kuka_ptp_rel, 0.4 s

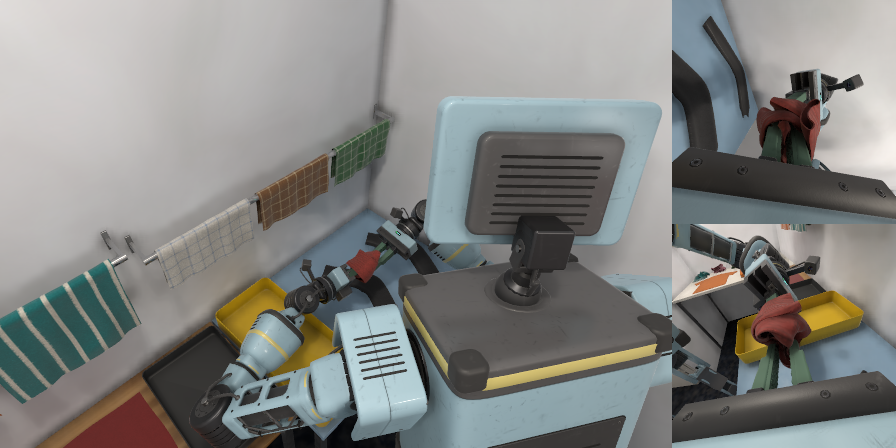R joints 62 -3 -32 75 87 -92 114, 450 114 213, -41 83 -38, 89 45 0, 15. L joints 29 57 -29 125 -72 22 -168, 435 147 216, 47 -87 -14, -29 -30 91, 8. Torso joints 463. Base. Camera -265 391 1099, 70 -17 -70, -21 -98 2

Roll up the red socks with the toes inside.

R: PTP_REL {A1 -0.09, A2 0.45, A3 0.11, A4 0.38, A5 0.21, A6 -0.46, A7 0.04}
R: GRIP(12.1)
L: GRIP(9.1)
